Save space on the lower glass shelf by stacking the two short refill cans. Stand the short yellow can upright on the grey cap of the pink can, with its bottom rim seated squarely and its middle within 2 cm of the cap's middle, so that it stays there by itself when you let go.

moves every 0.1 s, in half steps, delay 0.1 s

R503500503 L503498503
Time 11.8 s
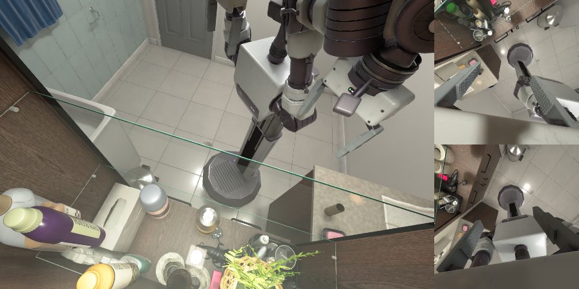C559 R506583379500600500453500588104e508549444 L558583307500600500453500588104e551551370

R500506497499512496500
R498514488499528490500
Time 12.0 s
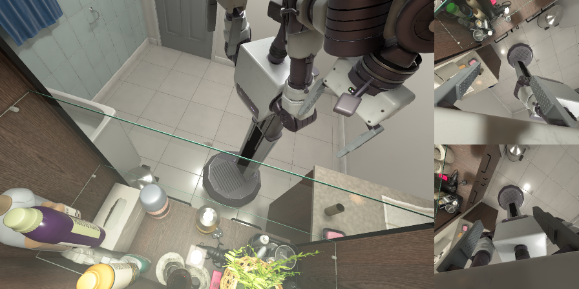C559 R506583379500600500453500588104e508549445 L558582307500600500453500588104e551551370

R498526476500550482500
R501536463501570473500 L500500503
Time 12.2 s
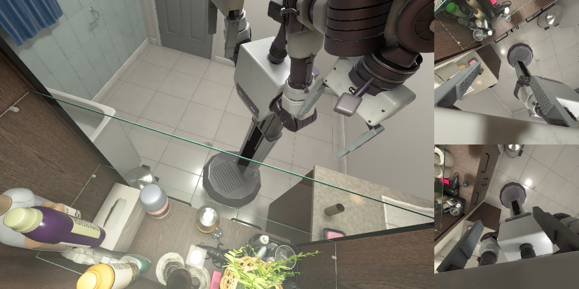C559 R506584377505600500464502593104e507549444 L558582307500600500453500588104e551551370

R504546452503588466500
R511548444506598461500
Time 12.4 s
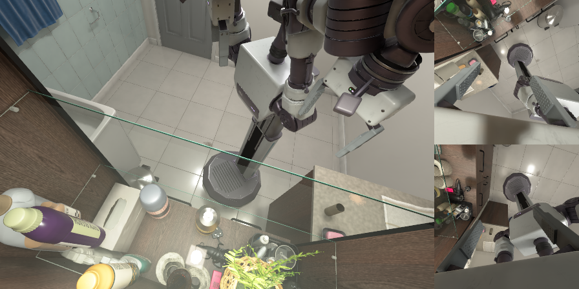C559 R506588373515599498490504599104e506550443 L558583307500600500453500588104e551551370

R514548442508600460500
R515546440511602460500
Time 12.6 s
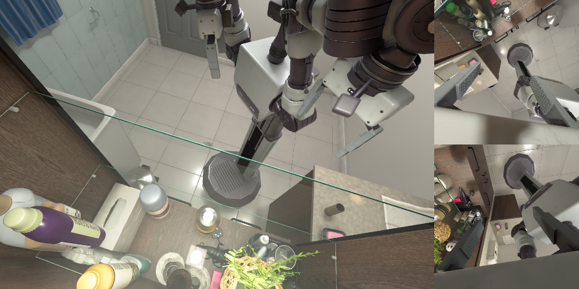C559 R507594367527596494525500597104e503551442 L558583307500600500453500588104e551551370

R513544440514602457500
R510542437515600456500
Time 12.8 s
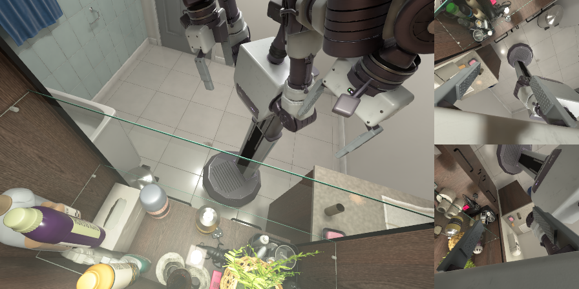C559 R508598360536592487556490582104e499553442 L558583307500600500453500588104e551551370

R506542435517598452500
R503542432519598451500
